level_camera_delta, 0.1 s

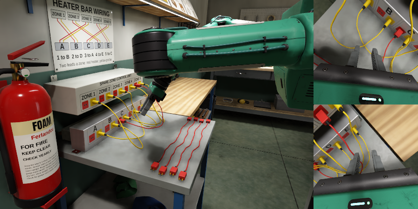R 40 238 1081, -29 86 41, 81 -1 59, 30. L -49 288 820, -50 87 -8, -16 0 99, 30. Base. Camera 424, 1 30 95, 100 -3 0

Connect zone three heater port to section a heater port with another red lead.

R533513493500519500500 L519491461499481500500 B500500500
